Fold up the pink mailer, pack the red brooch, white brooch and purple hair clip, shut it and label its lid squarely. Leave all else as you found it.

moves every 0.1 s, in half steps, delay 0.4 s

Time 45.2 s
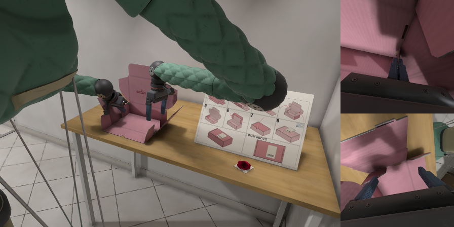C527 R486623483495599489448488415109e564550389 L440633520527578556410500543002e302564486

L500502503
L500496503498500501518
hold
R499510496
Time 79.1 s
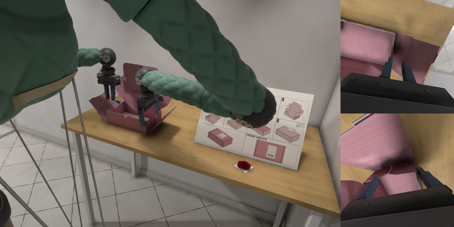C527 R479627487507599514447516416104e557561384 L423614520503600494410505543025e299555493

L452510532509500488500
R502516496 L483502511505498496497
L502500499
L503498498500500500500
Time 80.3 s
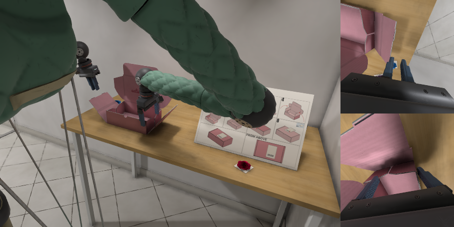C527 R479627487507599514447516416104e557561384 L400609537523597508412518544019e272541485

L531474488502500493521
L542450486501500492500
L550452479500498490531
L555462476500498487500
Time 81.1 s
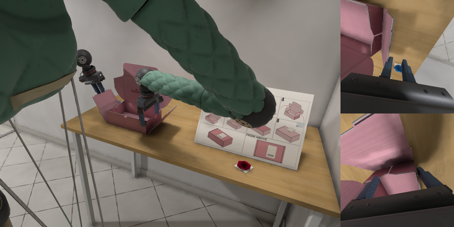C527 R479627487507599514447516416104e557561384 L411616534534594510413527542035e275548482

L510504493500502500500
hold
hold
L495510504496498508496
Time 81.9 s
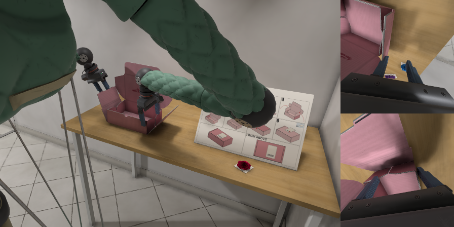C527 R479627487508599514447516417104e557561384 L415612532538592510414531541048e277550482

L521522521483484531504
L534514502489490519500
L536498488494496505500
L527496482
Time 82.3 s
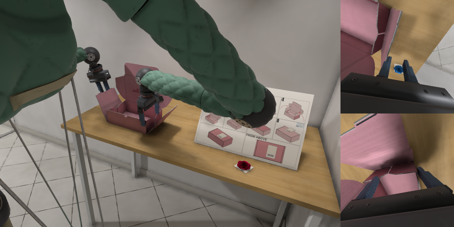C527 R479627487507599514447516417105e557561384 L414616538522597502407520532031e284551487

hold
hold
hold
hold
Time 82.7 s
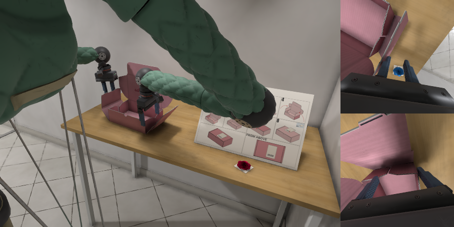C527 R479627487507599514447516417104e557561384 L420617538513599496404514525036e296555492

hold
L506496495504508489506
L512492493507518480511
L514492492509522475500
L515490493511522474505e478494491
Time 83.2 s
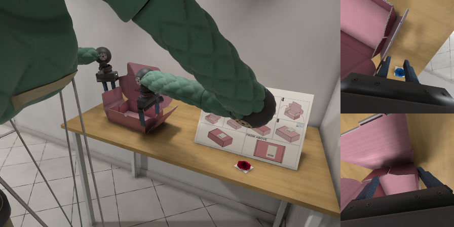C527 R479627487507599514447516417105e557561384 L420618538513599496404514525036e297556492

L515490493511522474500
L517492492508520474507
L523502485505510471500
L528510481503500468507
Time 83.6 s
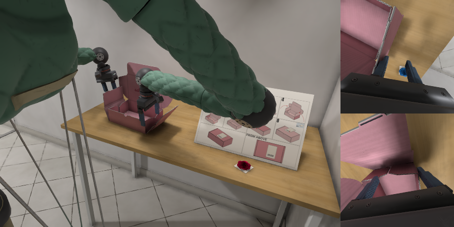C527 R479627487507599514447516417105e557561384 L422617537523597498409523535047e293555490

L530516477500494467500
L535516476499490466495
L556522465500490470500
L570526454503492478494
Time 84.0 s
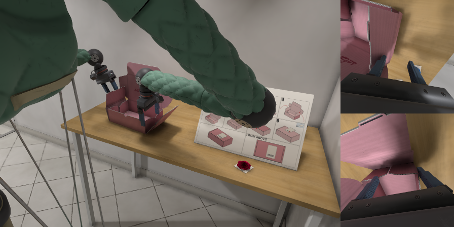C527 R479627487507599514447516417105e557561384 L426616536542591499420537547058e287555486

L556522462509496495500
L529518478514498512500
L508516494517498522497
L503516498518498524494
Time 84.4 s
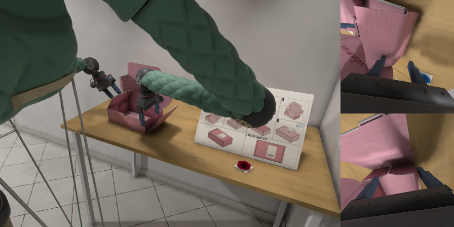C527 R479627487507599514447516417105e557561384 L433620531561579503428555543060e286561478

L500516500521498524500
L500516500521498524500
L499518498521498527500
L499520498521498527500
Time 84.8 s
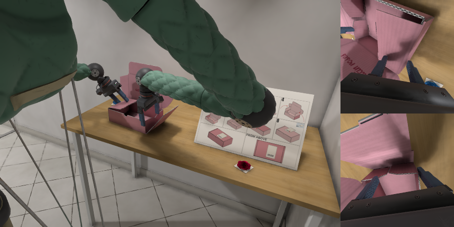C527 R479627487507599514447516417105e557561384 L440624526559580511425549546053e291568475

L497522500522498529500
L496520501522498529500
L496520501524498527500
L495518504524498527497e539510511
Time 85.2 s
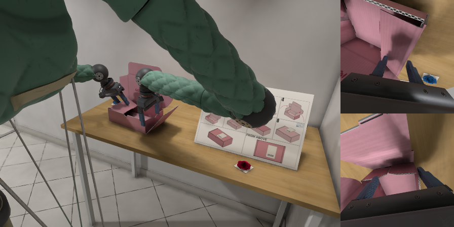C527 R479627487507599514447516417105e557561384 L440627527545586523419529550050e296570475

L497518502524500527500
L495516504521500524500
L493518500513498513490
R500514493 L491518502506498501480
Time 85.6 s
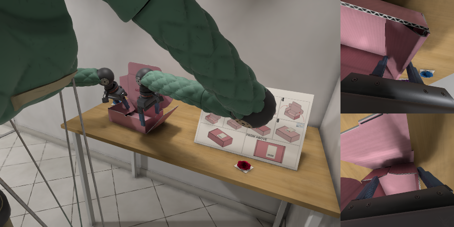C527 R479627487507599514447516417105e557561384 L440631527529589536415506552050e302573475

R500504493 L491516505501500494500
R500496493 L491516502498500494490
R500494493 L491508504498500497490
L492504503500500500497
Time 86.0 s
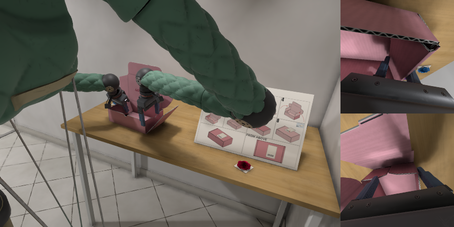C527 R479627487507599514447516417105e557561384 L439635527515586548415486551040e307575476

L492502503
hold
hold
L497500500502500499492
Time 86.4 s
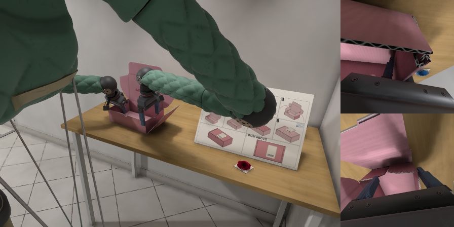C527 R479626487506599512447514416103e557561384 L437638529518586547415490551019e305575475

L497500500502500499492
L496500501503500500493
L496502501502500503494
L497506502504500505494
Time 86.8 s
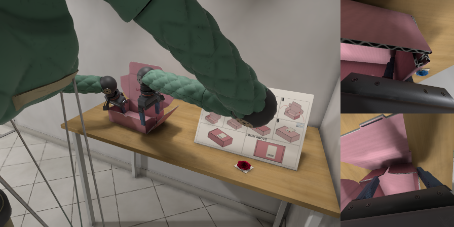C527 R479626486506599511447513416103e557561384 L437638529518586547415490551017e304575475

L497512502
L497520502
L497526502
L496530501506498508510
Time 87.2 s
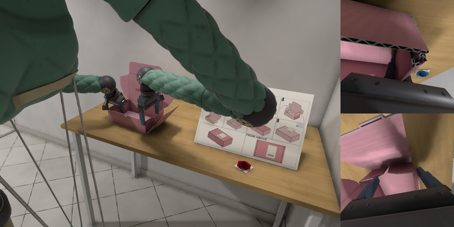C527 R479626486506599511447512416103e557561384 L436638529520587546415493552012e303574475

L496532501
L496532501
hold
hold
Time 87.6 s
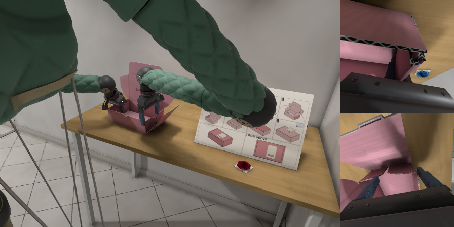C527 R479626486505599511447512416103e557561384 L436638529522587545415494552011e303574475

L500522503508498501491
hold
hold
hold
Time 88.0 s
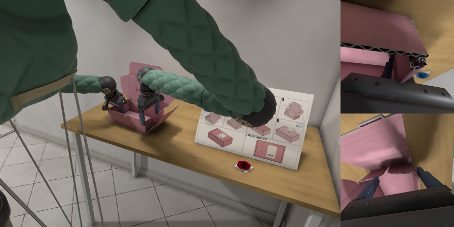C527 R479626486505599511447512416103e557561385 L436639529519588544415492552021e304574475

hold
L501520504509498498500
hold
hold
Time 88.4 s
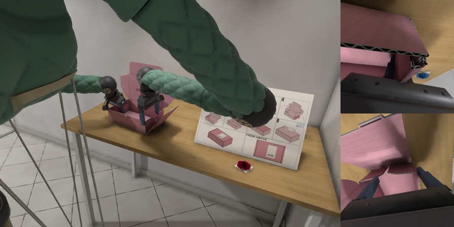C527 R479626486506599511447512416103e557561385 L436639528518588544416491553014e305574475

hold
hold
R499468496500508500503 L500514503
R501438494500516503488 L500506503
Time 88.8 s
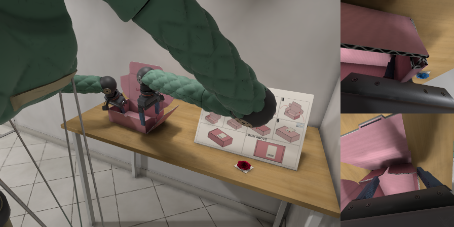C527 R479626486506599511447512416103e557561385 L436639528518588544415491553014e305574475

R506430498501526504500
R510444500500532503471
R513454500500536503500 L500506503
R513456500501538504484
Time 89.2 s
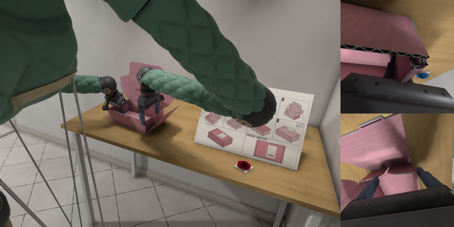C527 R479625486506599511446512417103e557561384 L436639528518588544415491553014e305575475

R517464499502538506500e502500496
R520470500502538506493e502500493
R523476497502538506500
R526480495502538506495
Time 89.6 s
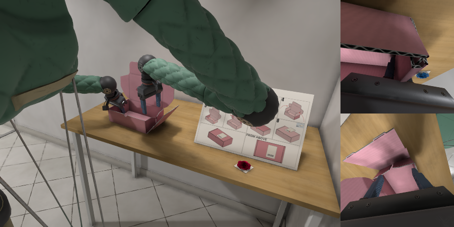C527 R481613486506599510429511430077e558560384 L436639529518588544415491552014e304575475

R528488491503536508500
R530492490503538508495
R534496489505538509500
R534500489505536509495
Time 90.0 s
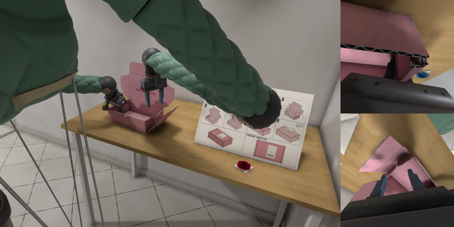C527 R485606487504599510412508453056e559560381 L436639529518588545415491552014e304575475

R536502488505536509500
R535504486505538509495
R535502486507538510500
R533502487506536508494
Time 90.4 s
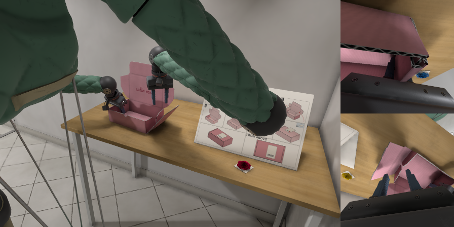C527 R491605485501599511402503478046e559562374 L436639529518588545415491552014e304575475

R536502488505538509500
R536502488505538509495
R535502486505536509500
R535502486505536509495
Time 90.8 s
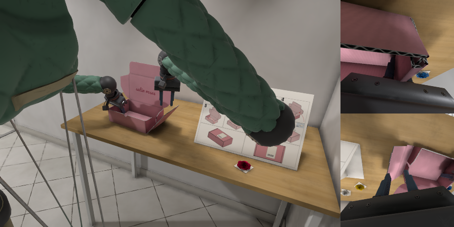C527 R499605483497599515400497504036e560563364 L436639529518588545415491552014e304575475

R536500488506536508500
R533500490506534508500
R520500493505522506500
hold
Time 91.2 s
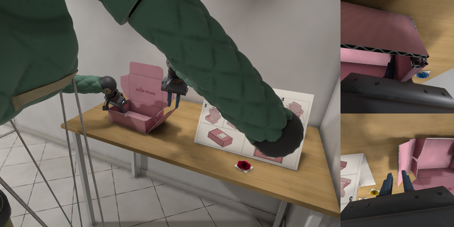C527 R507606480495598519405489531025e560564355 L436639529518588545415491552014e304575475

R499498498500502500500
hold
hold
hold
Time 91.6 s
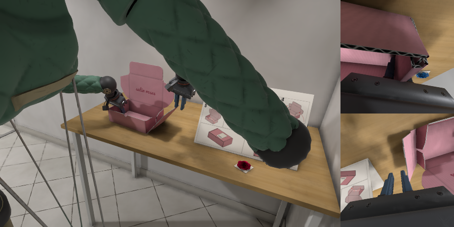C527 R513607478494597524415483550020e560565348 L436639529518588545415491552014e304575475

R499498498
hold
R497498500
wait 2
R499496498
hold
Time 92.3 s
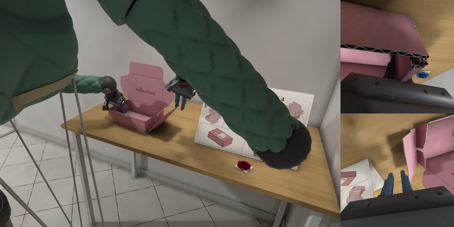C527 R513607478494597524416482551020e560565347 L436639529518588545415491552014e304575475

R497512502
R495538509503498500500
R492558516507498502500
R492562519508498501500
R486538521508500501510
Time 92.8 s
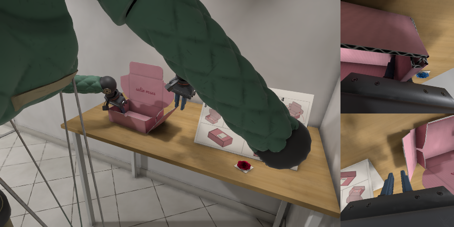C527 R513607478494597524416482551020e560565348 L436639529518588545415491552014e304575475

R474496522507500502500
R465466527509502505530e491508524
R456462534515502509500
R451482535519502515515
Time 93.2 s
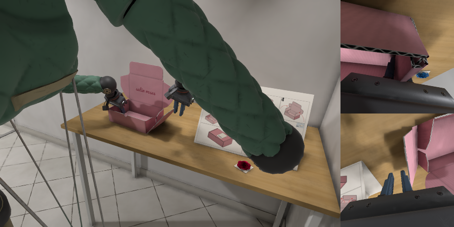C527 R512617481493596527415480549020e556569347 L436639529518588545415491552014e304575475

R450506533523504520500
R449524532527504525507
R450528531527504525500
R443528534524504522495
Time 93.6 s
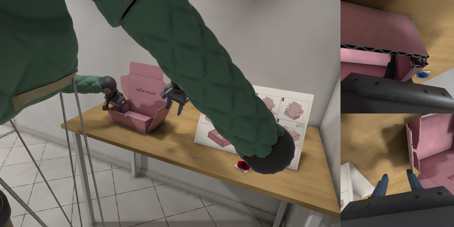C527 R505614487490594534417473549050e553571350 L436639529518587545415491552014e304575475

R427526543522506516500
R429524539515506503493
R456520521503504488500
R485514507495504476497
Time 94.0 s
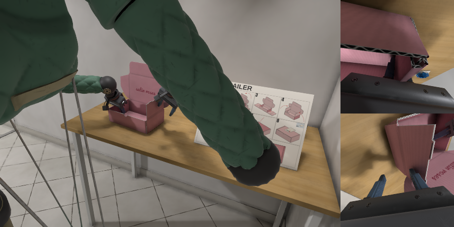C527 R495618494476584549424452544065e546578347 L436639529518587545415491552014e304575475

R498512501489504473500
R500514500488502471496
R502514499488502471500
R500516497488502471500
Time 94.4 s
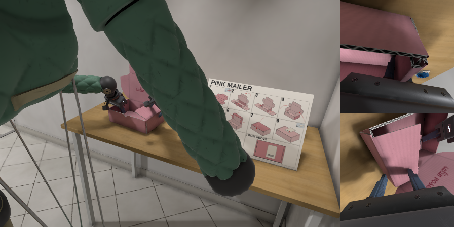C527 R484623501475578558427445542057e534586348 L436639529518587545415491552014e304575475

R502518496487500470500
R502518496487500470500e493500543
R503520498486500468500e491500544
R505520496486500468500e490502546
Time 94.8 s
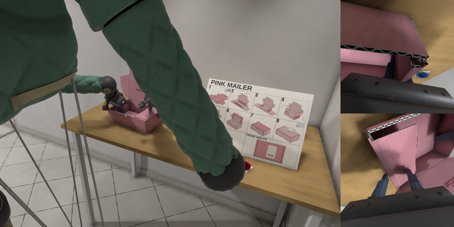C527 R484625501493585553419464547050e531587354 L436639529518587545415491552014e305575475

R505518496487500467500e488504544
R504516495487502467497e487502543
R505516496487502470500
R506518495490500477489
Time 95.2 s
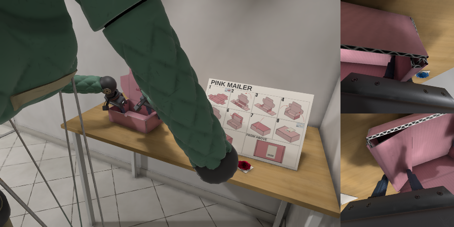C527 R484629501511588545414485549051e529588361 L436639529518587545415491552014e305575475

R508520494500500490500
R508520494506500501490
R511516491505500506490
R510514490502500503490
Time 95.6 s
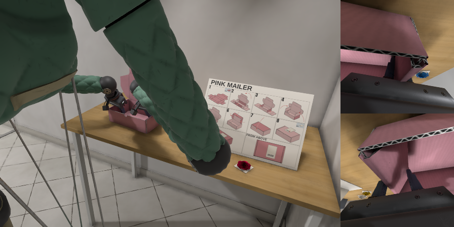C527 R485633500531587537414510550048e527588369 L436639529518587545415491552014e305575475

R514514489500500500490
R514516489498500497490
R513516490495502496490
R511520491495502496490
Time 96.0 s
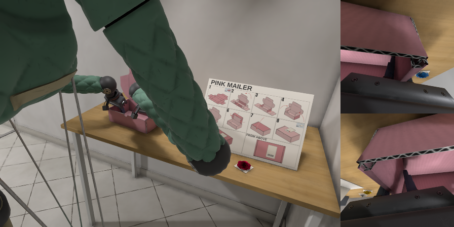C527 R486636500533586539414510550032e527588367 L436639529518587545415491552014e305575475

R510526493496502495490
R507532492495502494491 L500510500
R504530495496502495493 L500514500507498500500
R502526496496500495497 L500518497507496500500
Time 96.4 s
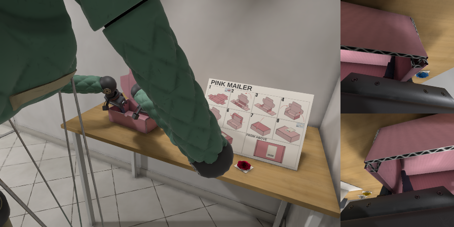C527 R487636499531586541413508549021e528588365 L436639529518587545415491552014e305575475

R502528496 L500522497
L501524494506496501500
R503524498498502494500
hold
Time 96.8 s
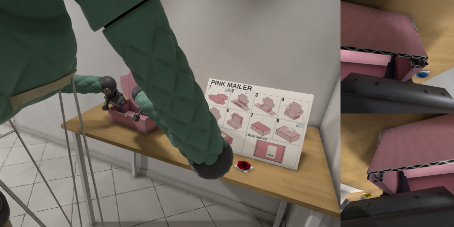C527 R488638499531586540414507550013e528588364 L436639529518587545415491552014e305575475

hold
R504522499502502493496
R504520499502502493509
hold
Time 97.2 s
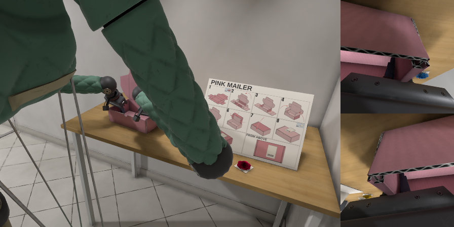C527 R487639498530587539413508549014e528588365 L436639529518588544415492551014e305575475

hold
R503520500
hold
hold
R504512502 L500506500e503504498
